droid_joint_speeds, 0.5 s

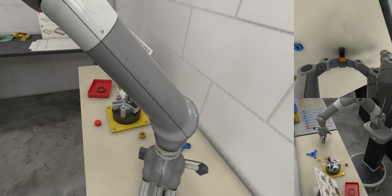R joints 3 39 -32 105 11 52 85, 522 -263 38, -5 -3 -100, -83 -56 5, 12, tips 0 -21 157, 30 113 166, 0 15 159, -30 113 166. Torso joints 756. Camera 337 -386 523, 54 59 -60, 77 -64 7

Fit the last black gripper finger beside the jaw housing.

[-0.01, -0.03, -0.02, 0.00, -0.03, 0.03, 0.00, 1.00, 0.000, 0.000, 0.000, 0.000, -0.021, 0.011, 0.000, 0.000, 0.000, 0.000, -0.021, 0.012, 0.000]
